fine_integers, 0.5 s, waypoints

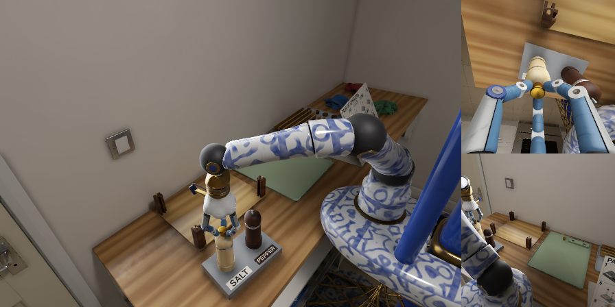R 346 468 204, 2 0 -100, -33 -94 0, 22, tips 0 -19 146, 15 10 146, -18 10 147. Base. Camera -47 794 812, 59 -58 -56, -72 -69 -6
34642,46770,20409,-30945,5325,-242,2193,0,-1898,14615,1480,1003,14579,-1762,958,14671,0,0,0

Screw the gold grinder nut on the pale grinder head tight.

34638,46758,20460,-30997,-5483,-278,3102,0,-2355,14617,1920,1228,14578,-2171,1205,14675,8,3,1
